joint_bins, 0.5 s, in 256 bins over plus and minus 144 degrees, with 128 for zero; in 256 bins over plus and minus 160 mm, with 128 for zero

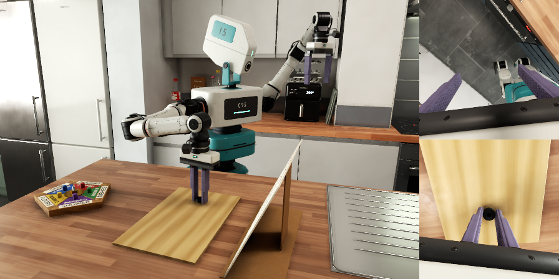R joints 74 73 -64 98 -93 101 -86, 433 -432 24, 0 0 -100, -94 -34 0, 27. L joints -16 147 51 79 144 -113 36, 363 250 376, 0 0 -100, 0 -100 0, 128. Torso joints 355. Base. Camera 1263 -991 488, -78 57 -25, 59 81 0

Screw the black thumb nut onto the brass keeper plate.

130 130 130 128 130 131 127 34 128 128 128 128 128 128 128 255 128 128 128 128
